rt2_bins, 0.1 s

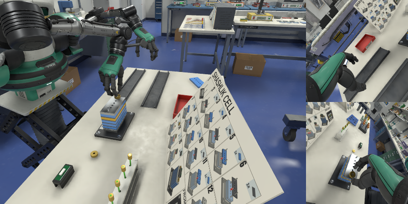R 415 23 139, 0 0 -100, 1 -100 0, 29, tips 15 25 125, 24 69 125, 6 69 125, -10 40 66, -21 39 59. L 414 323 183, 1 -1 -100, -98 20 -1, 77, tips 15 -1 124, 24 -93 126, 6 -93 125, -10 -40 66, -21 -39 60. Base. Camera 777 -516 496, -30 78 -54, 93 36 0

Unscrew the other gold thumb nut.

0 128 128 125 128 128 122 179 128 128 128 128 128 128 128 128 128 128 128 128 128 128 128 128 128 128 128 128 128 50 128 128 128 128 128 128 128 128 128 128 128 128 128 128 128 128 128 128
